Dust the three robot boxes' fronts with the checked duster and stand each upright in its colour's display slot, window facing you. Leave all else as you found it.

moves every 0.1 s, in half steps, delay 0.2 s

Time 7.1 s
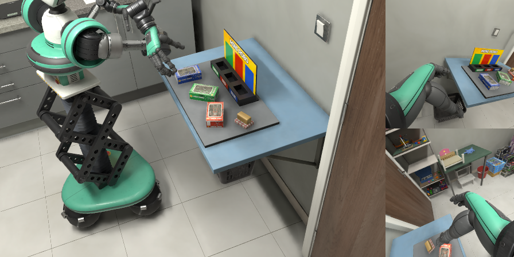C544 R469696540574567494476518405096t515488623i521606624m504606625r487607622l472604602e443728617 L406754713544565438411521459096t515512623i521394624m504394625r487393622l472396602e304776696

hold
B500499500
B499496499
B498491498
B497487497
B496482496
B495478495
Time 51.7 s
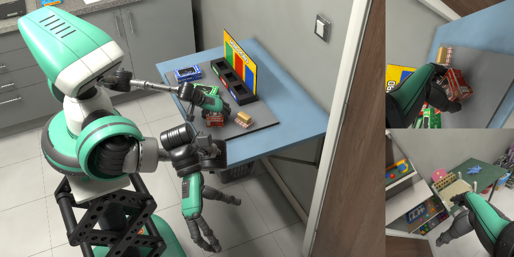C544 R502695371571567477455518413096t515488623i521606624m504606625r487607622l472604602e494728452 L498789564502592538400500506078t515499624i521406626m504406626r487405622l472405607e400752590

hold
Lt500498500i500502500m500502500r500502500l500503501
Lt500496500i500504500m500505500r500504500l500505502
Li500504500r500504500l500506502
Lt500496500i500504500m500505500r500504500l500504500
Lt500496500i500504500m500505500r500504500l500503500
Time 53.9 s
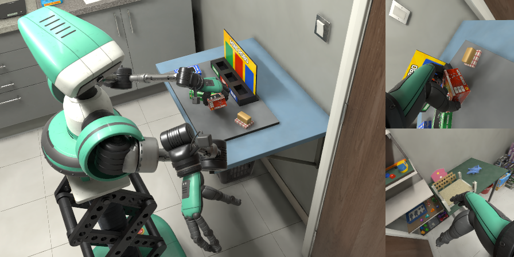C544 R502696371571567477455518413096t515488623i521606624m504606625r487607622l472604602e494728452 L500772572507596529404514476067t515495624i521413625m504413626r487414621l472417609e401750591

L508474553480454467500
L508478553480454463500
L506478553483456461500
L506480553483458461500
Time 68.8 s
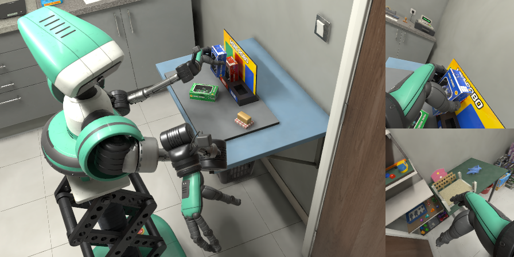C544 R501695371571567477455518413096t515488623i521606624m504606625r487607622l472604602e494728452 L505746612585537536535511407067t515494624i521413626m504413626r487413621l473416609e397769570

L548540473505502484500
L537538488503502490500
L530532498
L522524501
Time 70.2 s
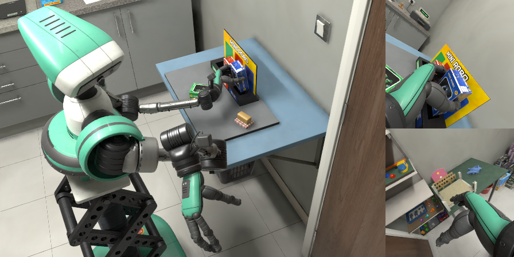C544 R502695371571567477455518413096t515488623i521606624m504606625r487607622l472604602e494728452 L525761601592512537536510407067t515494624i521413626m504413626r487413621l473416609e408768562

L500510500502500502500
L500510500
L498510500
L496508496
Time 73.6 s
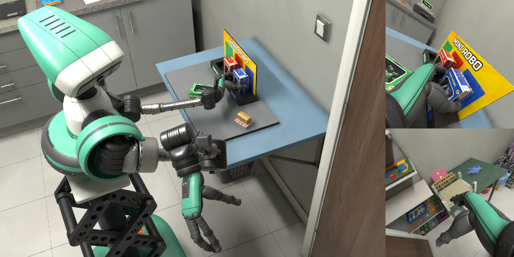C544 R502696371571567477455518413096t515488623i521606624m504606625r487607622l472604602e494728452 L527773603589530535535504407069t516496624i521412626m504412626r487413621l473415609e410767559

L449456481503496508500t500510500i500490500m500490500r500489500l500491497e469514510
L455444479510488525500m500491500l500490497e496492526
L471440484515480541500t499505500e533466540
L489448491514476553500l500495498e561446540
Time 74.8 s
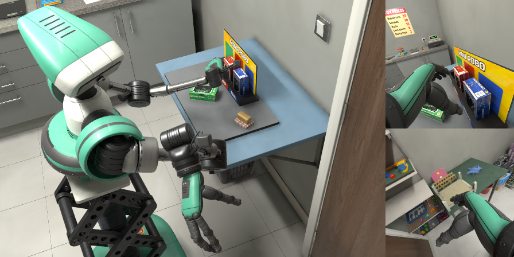C544 R502695371571567477455518413096t515488623i521606624m504606625r487607622l472604602e494728452 L511760601532584544528536411091t515506624i521400626m504400626r487400621l473402605e422754568

L465530518474526552500
L463532518473528550500
L461532517473530548500
L461536517475532544500
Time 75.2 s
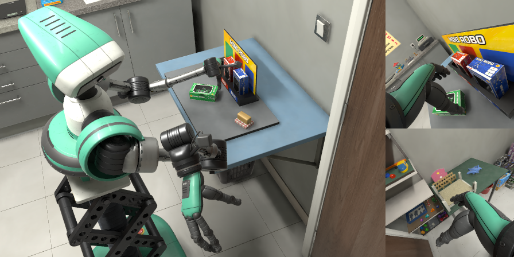C544 R502695371571567477455518413096t515488623i521606624m504606625r487607622l472604602e494728452 L503767603502597523499523403091t515506624i521400626m504400626r487400621l473402606e421753572

L465538516477528539500
L475534508484518525500
L490522503493508512500
L498512500
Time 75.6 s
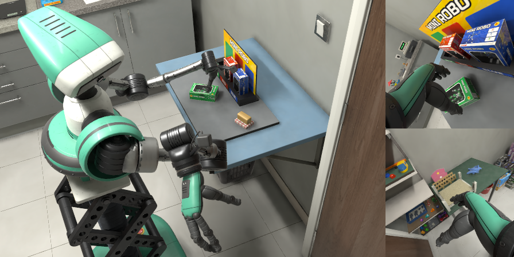C544 R502695371571567477455518413096t515488623i521606624m504606625r487607622l472604602e494728452 L494774606476597508475502403091t515506624i521400626m504400626r487400621l473402606e418752576

L500502500
hold
hold
hold
hold
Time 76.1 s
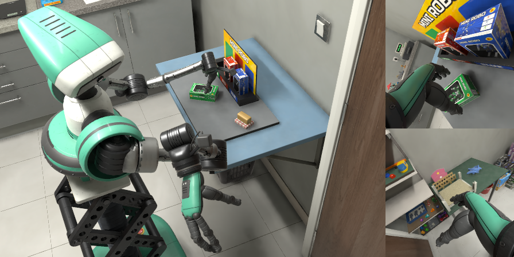C544 R502695371571567477455518413096t515488623i521606624m504606625r487607622l472604602e494728452 L494776606474596507473500404091t515506624i521400626m504400626r487400621l473402606e418752576

L498510500t500494500i500504500m500504500r500505500l499503501
L496522502500502500500
L496534502i500504500m500504500r500505500
L496540502t500498500i500501500m500500499r500502500
L496540502t500494501i500503501m500502500
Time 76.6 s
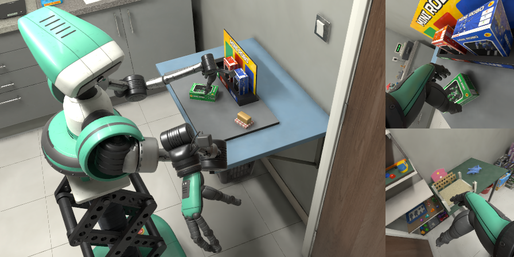C544 R502696371571567477455518413096t515488623i521606624m504606625r487607622l472604602e494728452 L493779606474596507472500404082t515501624i521404626m504404626r487404621l473407608e417753576

L496534502t500498500i500499500m499500500
L496526500t500501500i500501500m500502500
L498516500i500500499
hold
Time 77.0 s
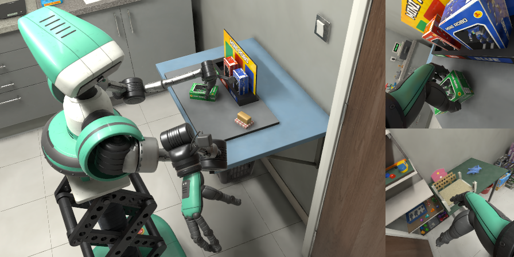C544 R502696371571567477455518413096t515488623i521606624m504606625r487607622l472604602e494728452 L492787606473596507472500404077t515497625i521406626m504405625r487406621l473408608e415756575

hold
hold
Lt500496500i500506500m500505500r500505500l500506501
Ll500506501
Lt500496500i500506500m500505500r500505500l500504500
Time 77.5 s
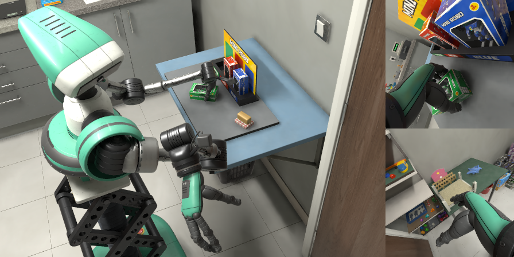C544 R502695371571567477455518413096t515488623i521606624m504606625r487607622l472604602e494728452 L492789606474596507472500404079t515500625i521406625m504406625r487406621l473408608e414757575

Lt500496500i500506500m500505500r500505500l499497499
Lt500501500i500506500m500505500r500505500l499493498
Li500501500m500505500r500505500
Lm500505500r500505500
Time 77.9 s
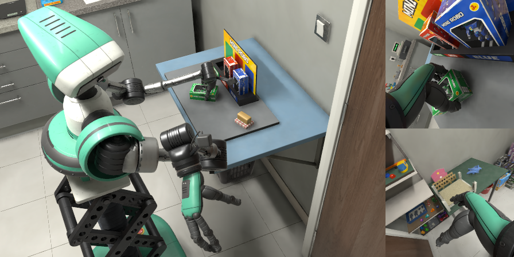C544 R502695371571567477455518413096t515488623i521606624m504606625r487607622l472604602e494728452 L492789606474596507472500404069t515496625i521413625m504412625r487412621l473416611e414757575

Lm500505500r500505500
Lt500495500i500503500m499500500
Lt500492500i500504500m500499500r501500500
L500496500
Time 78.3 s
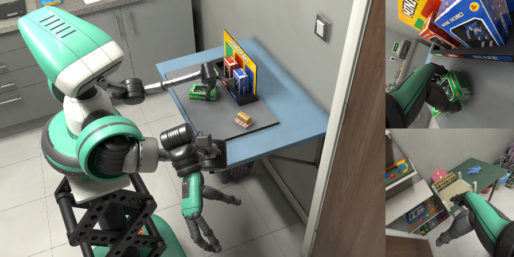C544 R502695371571567477455518413096t515488623i521606624m504606625r487607622l472604602e494728452 L492789606474596507472500404069t515500624i521415625m504417625r487418622l473411609e414756575

L500488500t499492500i500503500m500502499
L500470502500498498500t499494500i500504500r500501500
L500448504502496496500m500502500
L501432514509492485500
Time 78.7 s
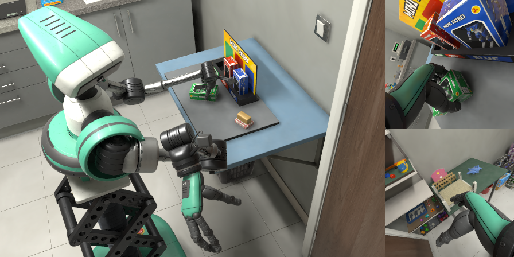C544 R502695371571567477455518413096t515488623i521606624m504606625r487607622l472604602e494728452 L492788606474596507472500404067t516497624i521416625m504416625r488416622l473411609e414756575

L502426528516486469500
L501436540519480455500
L503450544520478447500
L503462546520480443500
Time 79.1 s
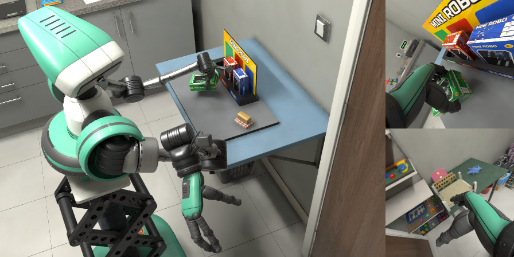C544 R502696371571567477455518413096t515488623i521606624m504606625r487607622l472604602e494728452 L493774611488598514481511403067t515498624i521416625m504416625r488416622l473411609e414755577

L503468546518482441500
L505470546516484441500
L505472546514486441500
L505476546512488439500e456518503
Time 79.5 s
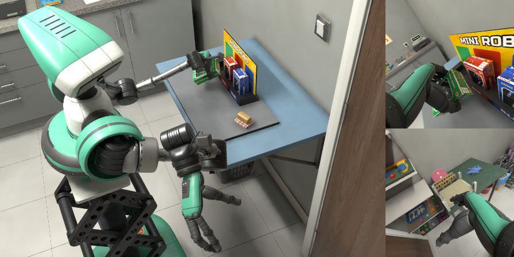C544 R502695371571567477455518413096t515488623i521606624m504606625r487607622l472604602e494728452 L495766620520594526500527404067t515498624i521416625m504416625r488416622l473411609e406759579

L505480546510490437500e456516503
L505482548508494436500
L505484548506496436500
L505486548504498436500
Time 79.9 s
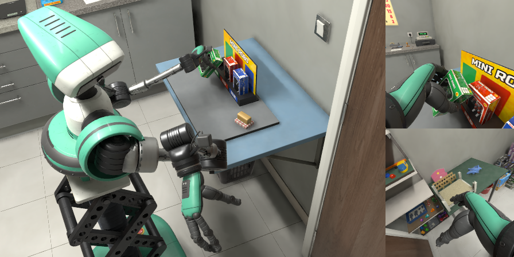C544 R502695371571567477455518413096t515488623i521606624m504606625r487607622l472604602e494728452 L498760631559571539524531408067t515498624i521416625m504416625r488416622l473411609e397763579

L507490549502502436500
L511494549500504438500e488508493
L519504549500506442500e505504492
L523514542499506454500t501493501r499501500
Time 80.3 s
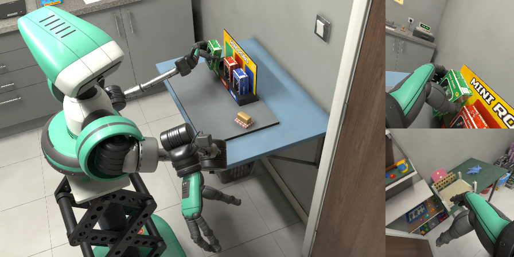C544 R502696371571567477455518413096t515488623i521606624m504606625r487607622l472604602e494728452 L500756642584536541536520409067t515498624i521416625m504416625r488416622l473411609e391766577

L526524528498504474500
L523522516499502488500
L516516507
L506508502
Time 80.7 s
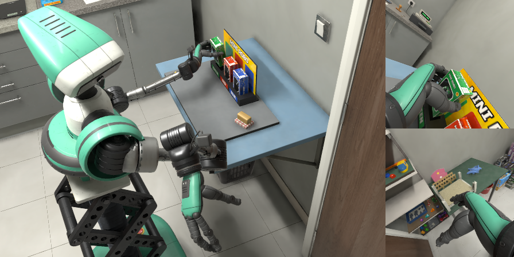C544 R502695371571567477455518413096t515488623i521606624m504606625r487607622l472604602e494728452 L505759649592512537536510407067t515498624i521416625m504416625r487416622l473411609e393767575

L502502500
L500500500
hold
hold
L500502500502500502500
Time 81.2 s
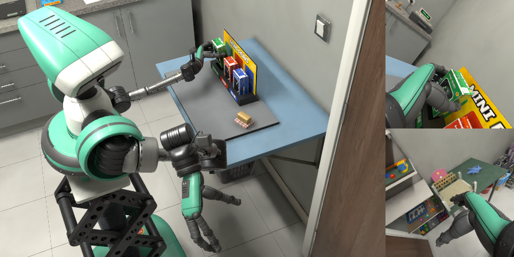C544 R502695371571567477455518413096t515488623i521606624m504606625r487607622l472604602e494728452 L507760650592511537536509407066t515497624i521416625m504416625r487416622l473411609e396766575

L498506502504500502500
L498508504506500504500
L498510502
L500510500
